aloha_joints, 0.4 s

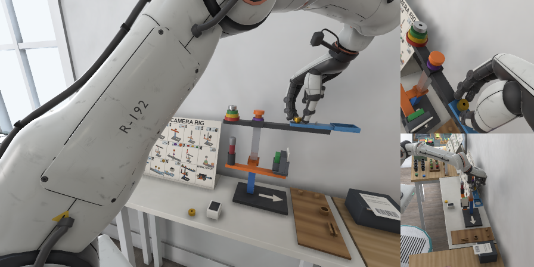R joints 19 32 58 8 93 -99, 727 -84 355, -2 3 -100, 66 75 1, 19, tips 12 46 177, 43 81 178, 14 92 178, -14 59 88, -31 57 79. Torso joints 472. Camera 74 -211 481, 72 62 -31, 65 -76 1
[0.331, 0.563, 1.019, 0.148, 1.618, -1.731, 0.14, 0.012, 0.046, 0.177, 0.043, 0.081, 0.178, 0.014, 0.092, 0.178, -0.014, 0.059, 0.088, -0.031, 0.057, 0.079, 0.472]

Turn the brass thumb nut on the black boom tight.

[0.331, 0.563, 1.019, 0.147, 1.617, -1.729, 0.00, 0.022, 0.063, 0.173, 0.035, 0.073, 0.176, 0.014, 0.079, 0.174, -0.014, 0.059, 0.088, -0.030, 0.057, 0.079, 0.472]
